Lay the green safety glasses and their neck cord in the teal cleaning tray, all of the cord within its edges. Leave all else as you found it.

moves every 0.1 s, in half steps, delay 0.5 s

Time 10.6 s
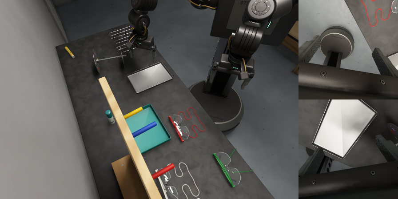C554 R484663434500600500405500532110e483565490 L571645374500600500405500532110e632560401

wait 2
R499498503
R495496504498502501500
R492496508497504499500
R489494511496504500500
R486492514496506500500e498500527
R483492516494506500500e501500532
R482492518493508499500e498502538
R481492521493508499500e497508545
R480492524492510497500e495512550
R480494526490510498500e496516554
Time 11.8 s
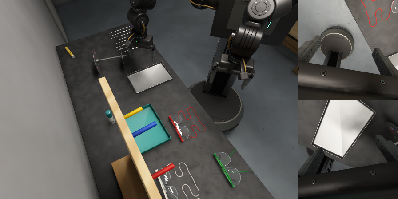C554 R482662435500600498406501534110e482566495 L571645374500600500405500532110e631560401

R482496525490510496500e495520556
R485498526490510496500e494524559
R487502525489510494500e492530560
R488506522486508493500e492536560
R491510519485508491500
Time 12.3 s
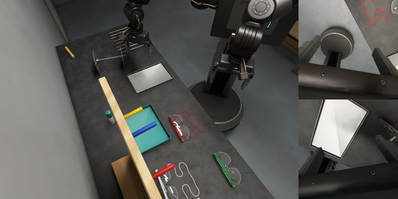C554 R478660440501600492409505540110e481568506 L571645374500600500405500532110e632560401

R497514514485506491500
R502518510485506489500e491554547
R509520505485504489500e491560545
R514522496484502487500e488566540
R520524490484498487500e487568527
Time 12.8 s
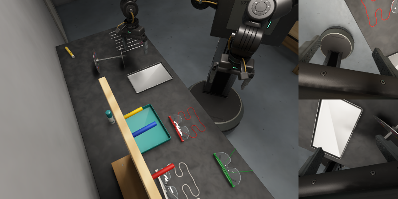C554 R474660446506598481412514546110e480576520 L571645374500600500405500532110e632560401

R525524481486496486500e484570520
R530522472484494487500e485574511
R535520464484492487500e484572502
R539518458484488487500e482570494
R543514452485486489500e483564479
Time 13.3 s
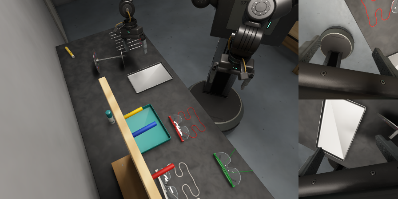C554 R476665447514594468416528547110e477590530 L571645374500600500405500532110e632560401

R547508446485484491500e480558474
R550504442484482494500e481554465
R553498439485480495500e483546455
R554490438486478497500
R554486438487476499500
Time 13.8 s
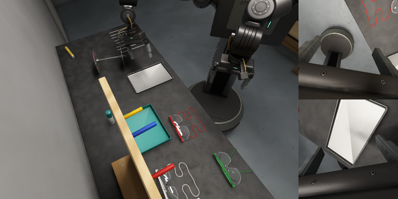C554 R483670440526587458417543536110e474607530 L571645374500600500405500532110e632560401

R553482441487476501500e486516441 Le498500501
R550478442489476505500e487504438
R550470444489476509500e493492436
R549466445489474511500e491484432
R543468454490476513500e496480439
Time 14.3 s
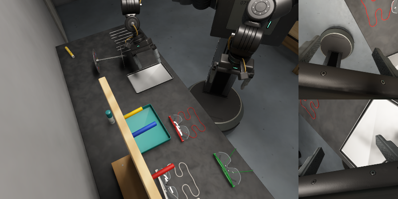C554 R495670425537580453415550517110e469617519 L571645374500600500405500532110e632560401

R537464459491478515500e498472442
R533464465492480516500e500462448
R527464467494482516500e500454454
R523464471494482518500e505452455
R518464475495484519500e507450460
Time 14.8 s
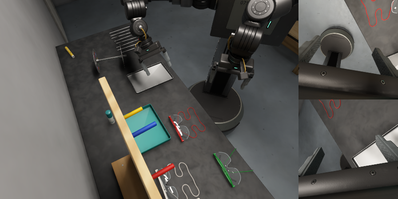C554 R507664412542578454411546495110e467616504 L571645374500600500405500532110e631560401

R513464479495486519500e509448466
R508466484495488519500e511448474
R505466485495490519500e512448478
R502466488495492519500e514450481
R498468490497492519500e514450486
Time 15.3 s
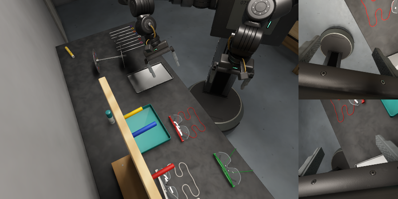C554 R513656404539581456408532478110e468606492 L571645374500600500405500532110e631560401

R497470493496494517500e513456490
R496474495498494516500e513456495
R494476496497496514500e514460496
R495478498499498513500e512466497
R495480498498498510500e510474498
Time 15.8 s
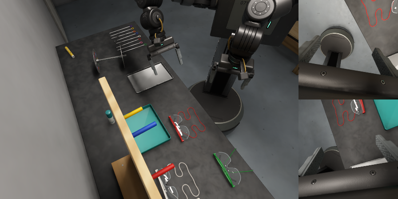C554 R515648400529585456406516469110e470593487 L571645374500600500405500532110e631560401

R496484500499498509500e508478499
R496488500499500507500e507482501
R496494500500500504500e504488500
R497496499
hold
